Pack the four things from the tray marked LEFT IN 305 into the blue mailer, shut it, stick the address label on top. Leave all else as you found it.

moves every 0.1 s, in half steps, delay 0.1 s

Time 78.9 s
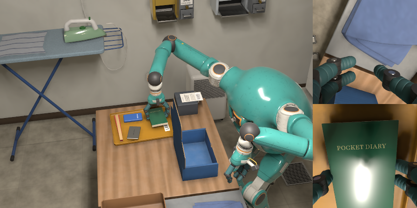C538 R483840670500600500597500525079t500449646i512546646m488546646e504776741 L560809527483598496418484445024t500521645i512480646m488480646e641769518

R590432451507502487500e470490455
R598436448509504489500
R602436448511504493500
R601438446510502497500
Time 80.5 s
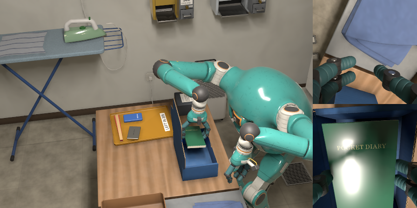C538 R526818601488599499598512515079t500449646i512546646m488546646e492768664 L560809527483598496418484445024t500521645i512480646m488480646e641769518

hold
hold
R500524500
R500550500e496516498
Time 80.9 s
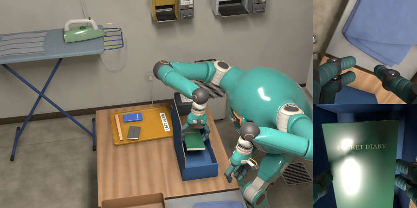C538 R525819600487599498598513515079t500449646i512546646m488546646e492768664 L560809527483598496418484445024t500521645i512480646m488480646e641769518

R500570500e494526497
R500578500e491538495
R500576502
R500564502
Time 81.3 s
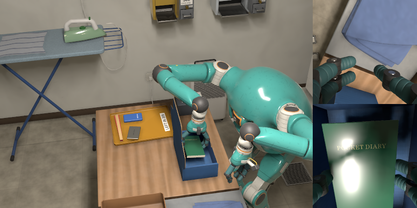C538 R525833599487599498598513515079t500449646i512546646m488546646e491774663 L560809527483598496418484445024t500521645i512480646m488480646e641769518

R500548500
R500534500
R500518500
Rt500516499i500488499m500488499
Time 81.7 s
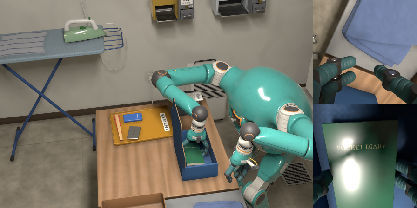C538 R525844600487599498598513515079t500449646i512546646m488546646e490781662 L560809527483598496418484445024t500521645i512480646m488480646e641769518

R500504500t500505500i500496500m500496500
Rt500499500i500501500m500501500
Rt500498500i500503500m500503500
Rt500498500i500504500m500504500
Rt500497500i500505500m500506500
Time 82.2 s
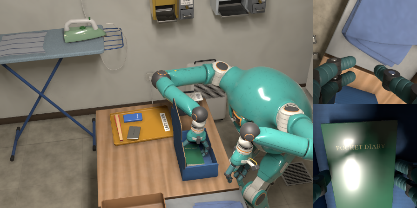C538 R525844599488599497598512515083t500446645i512546646m488546646e490781662 L560809527483598496418484445024t500521645i512480646m488480646e641769518

Rt500494500i500511500m500511500
Rt500497500i500513500m500513500
Rt500499500i500513500m500513500
Rt500501500i500510500m500510500
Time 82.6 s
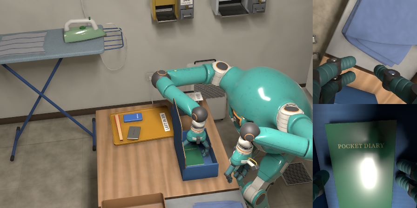C538 R525844599488599497598512515093t500442645i512552646m488552646e490781662 L560809527483598496418484445024t500521645i512480646m488480646e641769518

Rt500501500i500508500m500508500
hold
Rm500504500
Ri500503500m500502499
hold
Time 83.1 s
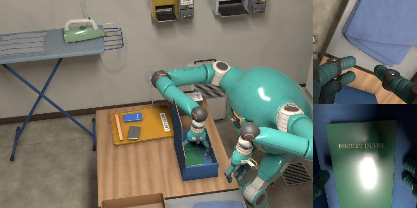C538 R525844599488599497598512515099t500443645i512559647m488560647e490781662 L560809527483598496418484445024t500521645i512480646m488480646e641769518

Ri500502500m500500499
Ri500501500m500497500
R500500502i500501500m500496501
R500474502i500500499m500496501
R500440500
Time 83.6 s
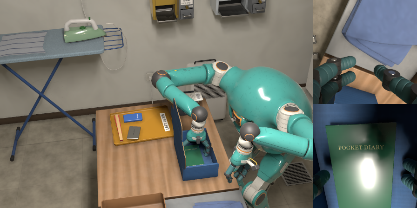C538 R525843600488599498598512515098t500443645i512559647m488558646e490781662 L560809527483598496418484445024t500521645i512480646m488480646e641769518

R500406500i500498500
R499396508504498500500t500502500i500495501m500497500
R502418546514486495500t500510500i500487501m500489500
R504450588523472488500t500511500i500487500m500489500
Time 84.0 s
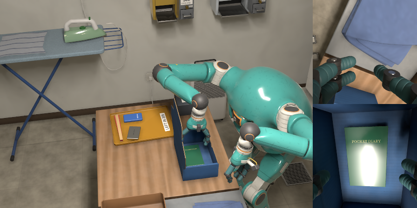C538 R525824601488599500598512517094t500444645i512556647m488555647e491772664 L560809527483598496418484445024t500521645i512480646m488480646e641769518

R505478616526462481500t500509500m500496500e483492572
R506494628524460480500m500496500
R505502632520458476500t500497500i500498500m500497500
R499504633515456472500i500499500m500497500
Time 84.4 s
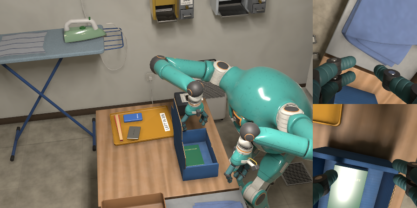C538 R527820627499599515590495544075t500454646i512545646m488546647e488770678 L560809527483598496418484445024t500521645i512480646m488480646e641769518

R472502627505454469500t500501500
R441502616493452467500t500506500i500495500m500495500
R408504591483454473500t500504500i500500501m500499500
R386504565476456484500t500505500i500496500m500496500
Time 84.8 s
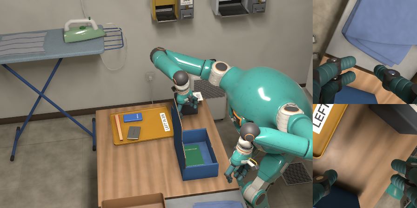C538 R519820653515597517566477571071t500455646i512542646m488543647e488775709 L560809527483598496418484445024t500521645i512480646m488480646e641769518

R372502544476456496500t500499500i500502500m500502500
R369502533477456508500t500499500e534492563
R368502529480458522500
R368500531481458530500
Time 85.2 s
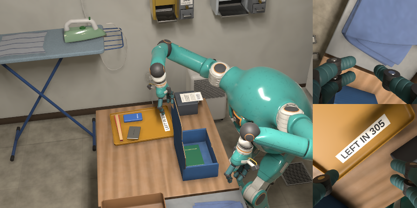C538 R492821662512599505540490591071t500455646i512543647m488543647e496777730 L560809527483598496418484445024t500521645i512480646m488480646e641769518

R368502531488456523500
R368502529495456513500
R366504525499456506500
R372504524500458502500
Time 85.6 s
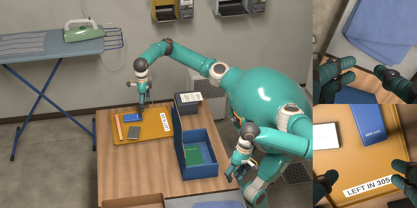C538 R463820669500600499510501600072t500455646i512544647m488544647e499777734 L560809527483598496418484445024t500521645i512480646m488480646e641769518

R395504520502466500500
R425504513502476502500
R458502506502486502500
hold
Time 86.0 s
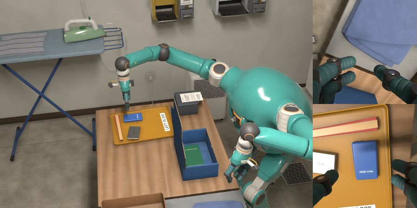C538 R443821673501600500488500599072t500455646i512544647m488544647e493780727 L560809527483598496418484445024t500521645i512480646m488480646e641769518

hold
hold
hold
R512526499
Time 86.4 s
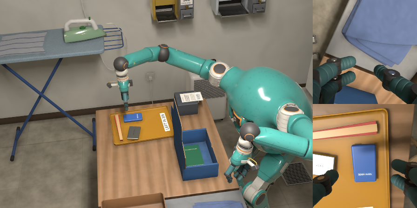C538 R443821673500600500487500599072t500455646i512544647m488544647e493781725 L560809527483598496418484445024t500521645i512480646m488480646e641769518

R526552500
R532570503
R530574503
R520566502
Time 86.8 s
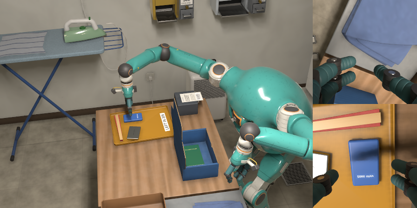C538 R448832673500600501487499599072t500455646i512544647m488544647e495782730 L560809527483598496418484445024t500521645i512480646m488480646e641769518

R510552501
R504544500
R500540500
R500526500e500500500
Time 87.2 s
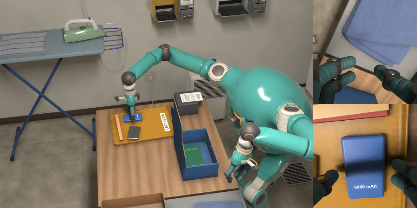C538 R450844673500600500487500599072t500455646i512544647m488544647e496784732 L560809527483598496418484445024t500521645i512480646m488480646e641769518

hold
hold
Rt500504500i500496500m500496500
Rt500505500i500495500m500495500
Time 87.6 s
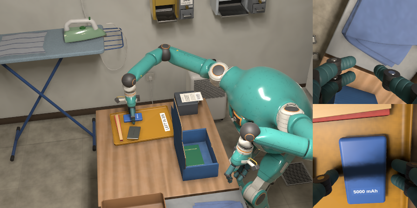C538 R450845673500600501487499599071t500455646i512543646m488544647e496784732 L560809527483598496418484445024t500521645i512480646m488480646e641769518

Rt500505500i500495500m500495500
Rt500505500i500495500m500495500
Rt500505500i500495500m500495500
Rt500505500i500495500m500495500
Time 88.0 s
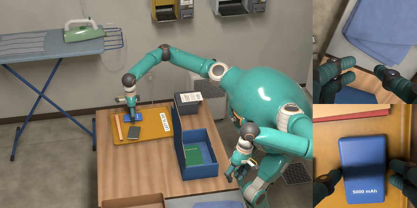C538 R450845673500600501487499599064t500460646i512540646m488541646e496784732 L560809527483598496418484445024t500521645i512480646m488480646e641769518

Rt500505500i500495500m500495500
Rt500505500i500495500m500495500
Rt500505500i500495501
Rt500502500m500495501
Ri500500501m500500501
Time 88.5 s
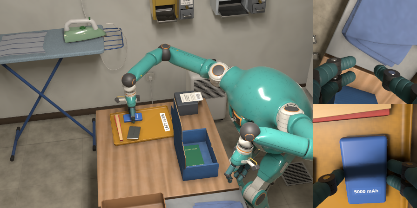C538 R450845673500600500487500599056t500464646i512537646m488537646e496784732 L560809527483598496418484445024t500521645i512480646m488480646e641769518

Rt500507499i500495500m500495500
Rt500515496i500490498m500491498
Rt500520495i500486497m500486497
Rt500518495
Rt500518496i500485498m500485498
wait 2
R504476498498502500500
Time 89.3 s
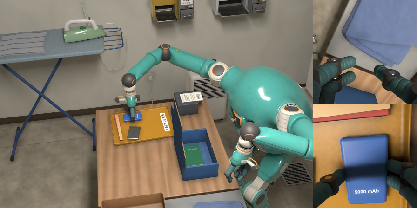C538 R450845674500600501487499599053t500466645i512536646m488536646e496784732 L560809527483598496418484445024t500521645i512480646m488480646e641769518

R512448497498504500500
R544432496498516500500
R582434496498530500500
R606438494498538502500
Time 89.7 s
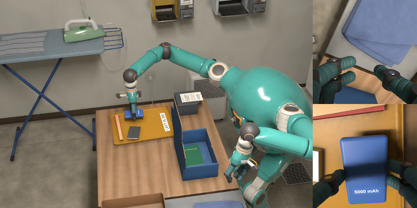C538 R454837673500600500492500600053t500466645i512536646m488536647e497781734 L560809527483598496418484445024t500521645i512480646m488480646e641769518

R616446493500542500500
R619456489503544492500
R621460480506546483500
R620468472512544479500
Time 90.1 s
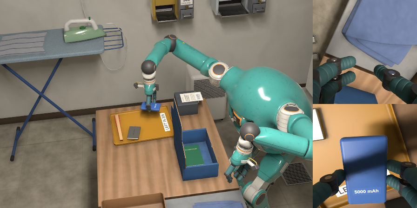C538 R478825671500600500522500597053t500466645i512536647m488536647e504775741 L560809527483598496418484445024t500521645i512480646m488480646e641769518

R621476466514544481500
R618482453517544490500e458502442
R613486437518546498500
R594490415515548509500
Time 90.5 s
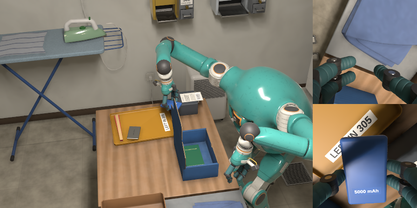C538 R504820664511599507552488584053t500466645i512536647m488536647e498775734 L560809527483598496418484445024t500521645i512480646m488480646e641769518

R572494395510548517500
R549498381506546520500
R530500375500544520500e480486349
R522500373490544519500e500478369
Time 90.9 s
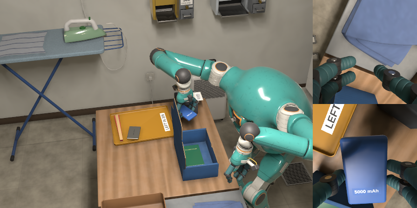C538 R520819643503599512579490560053t500466645i512536647m488536647e487775703 L560809527483598496418484445024t500521645i512480646m488480646e641769518

R520500374482544520500
R518500376479544516500
R517500380481542512500
R513500400487534507500
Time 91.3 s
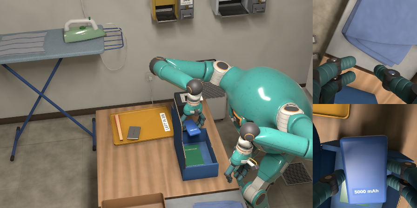C538 R524819616492600503594507532053t500466645i512536647m488536647e488772676 L560809527483598496418484445024t500521645i512480646m488480646e641769518

R509500429494524505500
R502500462496514502500
hold
hold
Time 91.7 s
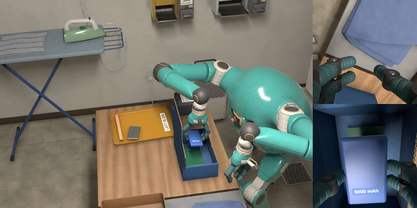C538 R526819600488599499598512513053t500466645i512536647m488536647e492771662 L560809527483598496418484445024t500521645i512480646m488480646e641769518

R500498502
hold
hold
R500520500
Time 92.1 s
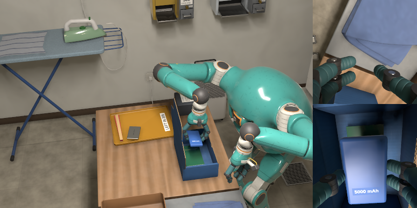C538 R526819600488599498598512513053t500466645i512536647m488536647e492771663 L560809527483598496418484445024t500521645i512480646m488480646e641769518

R500544500
R500564500
R500570500
R502564500
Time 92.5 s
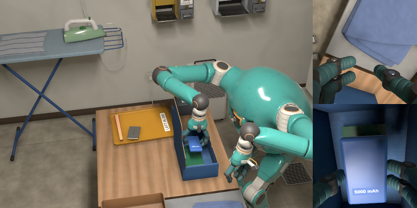C538 R526829600488599498598512513053t500466645i512536647m488536647e491775662 L560809527483598496418484445024t500521645i512480646m488480646e641769518

R500554502
R500540500
R500530500
R500516500
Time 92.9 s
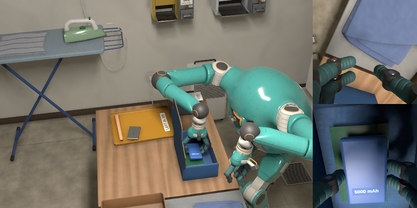C538 R526840600488599498598512513053t500466645i512536647m488536647e490782662 L560809527483598496418484445024t500521645i512480646m488480646e641769518

Rt500513497i500489498m500489498
Rt500505499i500496499m500496499
Rt500499500i500501500m500501500
R500500500t500498500i500502500m500502500
Rt500497500i500503500m500503500
Rt500496500i500504500m500504500
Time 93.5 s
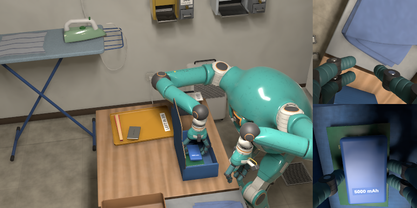C538 R526841600488599498598512513056t500464645i512537647m488537647e489783662 L560809527483598496418484445024t500521645i512480646m488480646e641769518

Rt500494500i500505500m500505500
Ri500503500m500503500
hold
hold
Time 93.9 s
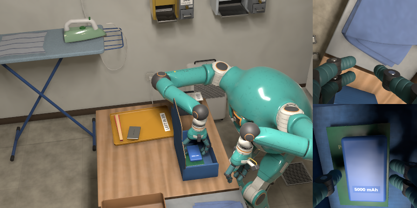C538 R526841600488599498598512513066t500459645i512542647m488542647e489783662 L560809527483598496418484445024t500521645i512480646m488480646e641769518

Rt500499500
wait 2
R500470500
R500438500e506460503 Le498500500
R500410502e509448505
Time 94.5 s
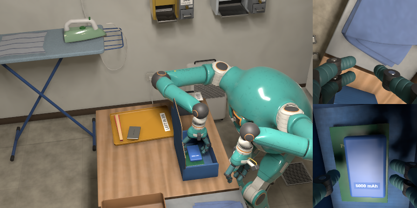C538 R526837600488599498598512513067t500457645i512542647m488542647e490782662 L560809527483598496418484445024t500521645i512480646m488480646e641769518

R499404512502500498500t500497500i500503500m500503500e507448513
R497426551506502495500e498460538
R495460593511504493500t500498500i500502500m500502500e485476572
R493486617517506488500
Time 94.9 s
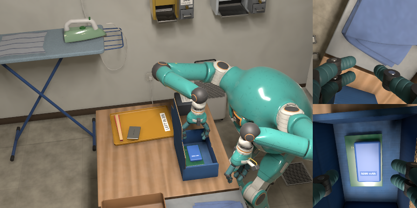C538 R526820607490600501599510512072t500455645i512544647m488544647e490772666 L560809527483598496418484445024t500521645i512480646m488480646e641769518

R492496623519508486500
R490500626515508487500
R484502626509508487500
R457502615503508488500
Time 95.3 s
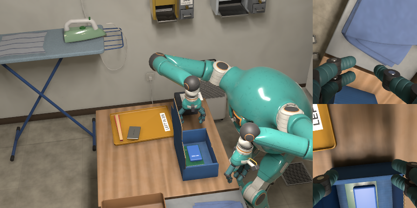C538 R524819634500599511600500507072t500455645i512544647m488544647e487771688 L560809527483598496418484445024t500521645i512480646m488480646e641769518

R426502591499508488500
R396504552495508492500
R379506516492508499500
R371506496491508507500e509508529
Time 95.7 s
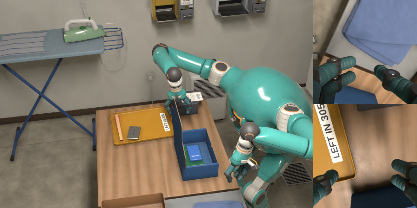C538 R507819650508599508600492501072t500455645i512544647m488544647e490774716 L560809527483598496418484445024t500521645i512480646m488480646e641769518

R371504492489508513500e505502514
R371504494489506515500
R373504496493506513500
R371502498497506508500
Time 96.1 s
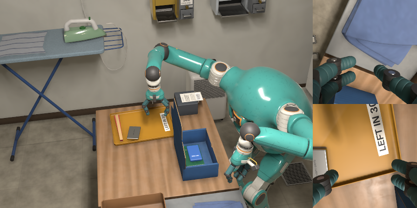C538 R479820649501600501600499497072t500455645i512544647m488544647e492776721 L560809527483598496418484445024t500521645i512480646m488480646e641769518

R375502500498506502500
R400502500500506500500
R428502499
R462502498
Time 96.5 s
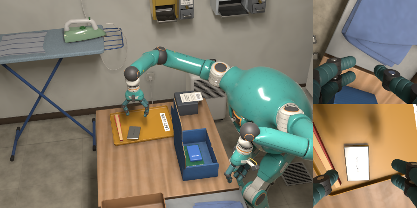C538 R456820649501600500600499492072t500455645i512544647m488544647e489779715 L560809527483598496418484445024t500521645i512480646m488480646e641769518

hold
R498500498
hold
R500504498
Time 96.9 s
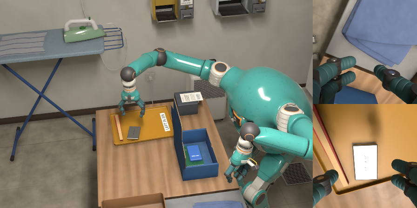C538 R453820649500600500600500492072t500455645i512544647m488544647e488779713 L560809527483598496418484445024t500521645i512480646m488480646e641769518

R501528492500502500500
R501554486
R498570484500502500500
R498574484e495520494
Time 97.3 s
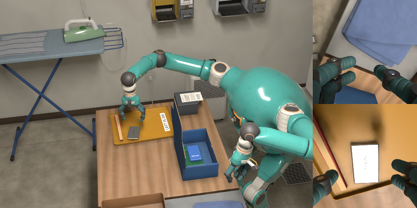C538 R453828647500600500600500491072t500455645i512544647m488544647e487781712 L560809527483598496418484445024t500521645i512480646m488480646e641769518

R501566490
R500552496
R500544500
R500538500
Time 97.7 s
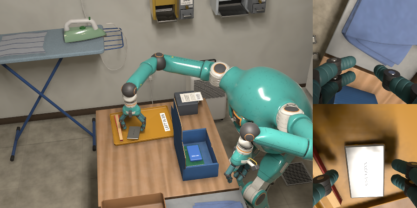C538 R452841645500600500600500491072t500455645i512544647m488544647e487786712 L560809527483598496418484445024t500521645i512480646m488480646e641769518

R500524500
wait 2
Rt500504500i500496500m500496500
Rt500505500i500495500m500495500
Rt500505500
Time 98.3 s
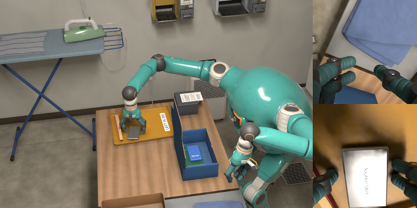C538 R452845645500600500600500491072t500455645i512544646m488544647e487788712 L560809527483598496418484445024t500521645i512480646m488480646e641769518

Rt500505500i500495500m500495500
Rt500505500i500495500m500495500
Rt500505500i500495500m500495500
Rt500505500i500495500m500495500
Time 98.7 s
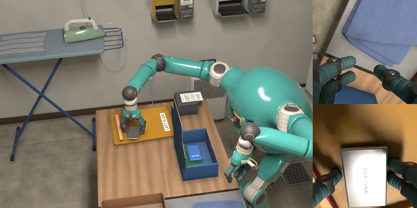C538 R453845645500600500600500491060t500461645i512538646m488538647e487788712 L560809527483598496418484445024t500521645i512480646m488480646e641769518

Rt500505500i500495500m500495500
Rt500503500i500498500m500498500
Rt500510498i500493499m500493499
Rt500517497i500488498m500488498
Rt500519496i500486498m500486498
Rt500519496i500485497m500485497
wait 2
R506472501
R518442502
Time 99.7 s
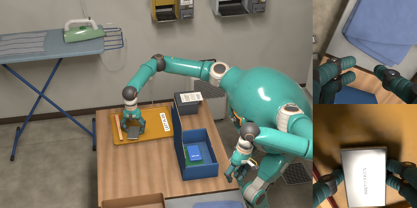C538 R453845645500600500600500491055t500464645i512535646m488535646e487788712 L560809527483598496418484445024t500521645i512480646m488480646e641769518

R555430505500498502500
R595438509500496502500
R618444513500494500500
R626448512500494500500
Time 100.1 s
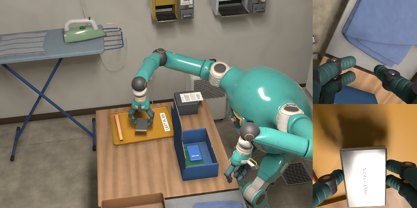C538 R467831647498600500600502493055t500464645i512535646m488535646e489782717 L560809527483598496418484445024t500521645i512480646m488480646e641769518

R630450514502494498500e519466526
R630448512504492496500
R628448512507492489500
R628450510511494485500
